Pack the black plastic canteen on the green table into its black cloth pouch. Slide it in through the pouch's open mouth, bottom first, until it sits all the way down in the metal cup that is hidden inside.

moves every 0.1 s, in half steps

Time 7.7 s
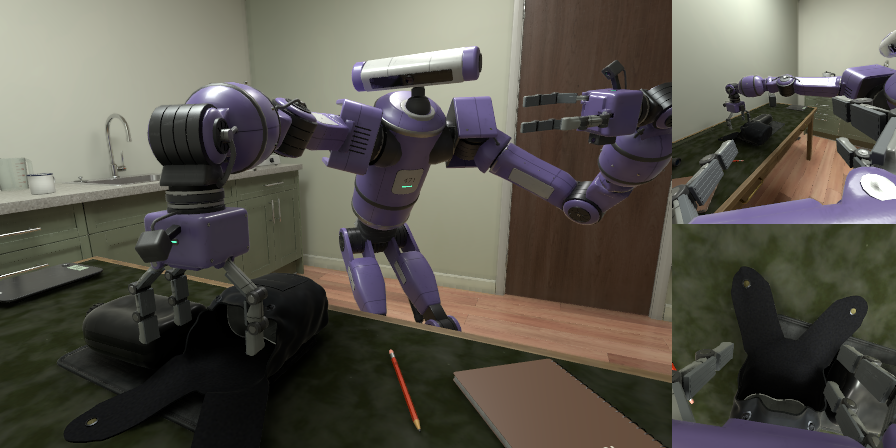C513 R459561356499600497409500541128e477495441 L601495440400507498497483598128e671549501

hold
hold
R488490509500510500500
R476478518499522502500
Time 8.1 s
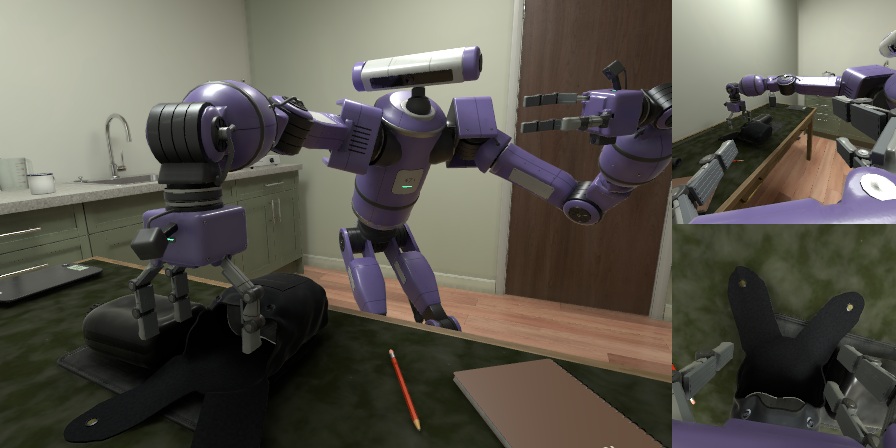C513 R457559357498600497411500546128e476493441 L602495439400507498497482598128e671549501

R456464532499538502500
R446460543499550502500
R440468549500560500500
R440480549500566500500
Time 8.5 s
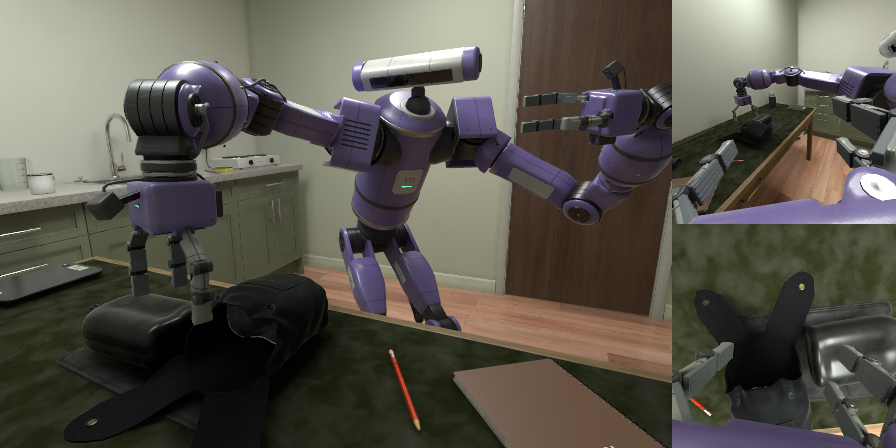C513 R445552367496600497437499578128e460483451 L601494440400507498497483598128e671549501

R441492547499566502500
R442500545501566503500
R443504543501566503500
R446504543499566502500
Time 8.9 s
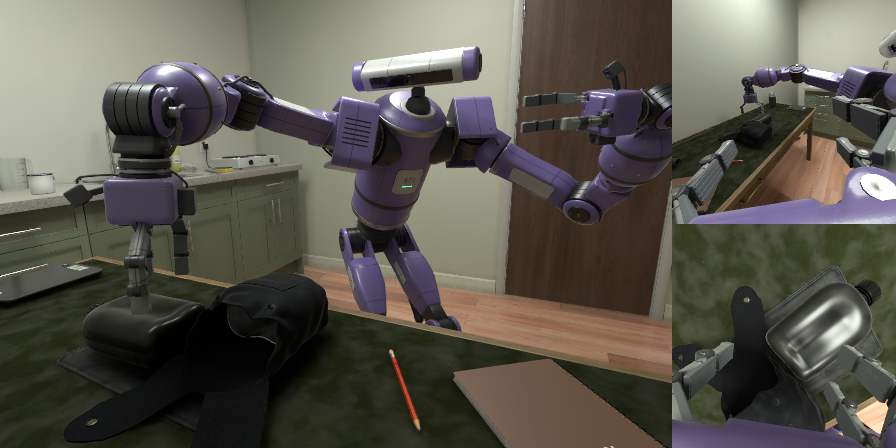C513 R433552377493600500483499599128e450480459 L601495440400507498497483598128e671549501

R445504544499566502500
R443506543499564502500
R446512543502556501500
R450518538502546501500
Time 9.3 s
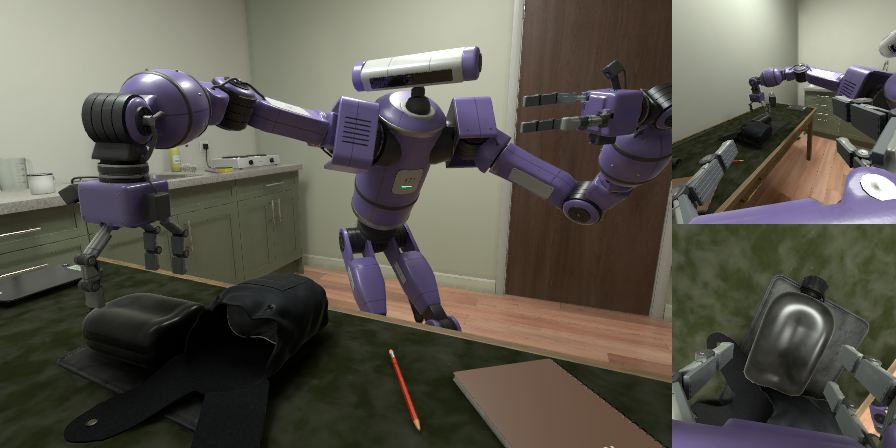C513 R421554386492600503529500596128e443480466 L601494440400507498497483598128e671549501

R460520530499534502500
R471518523499522502500
R485510514500510500500
hold
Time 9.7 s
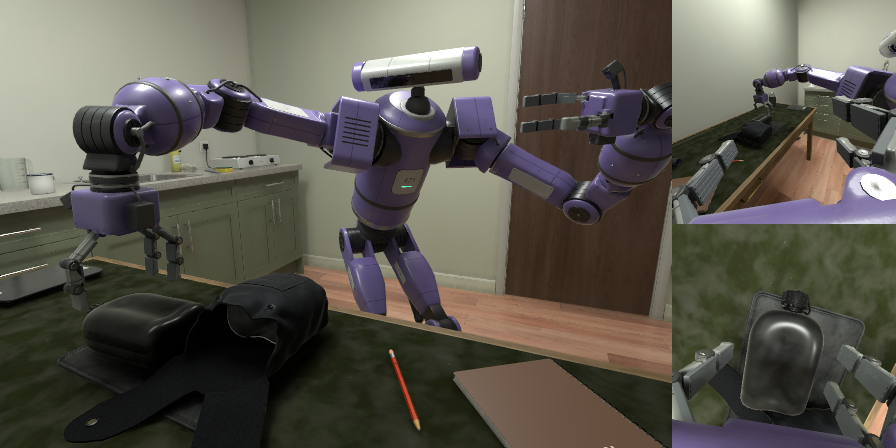C513 R415557391492600503543500590128e440481469 L601494440400507498497483598128e671549501

hold
R501498498502500501500
hold
R500500500
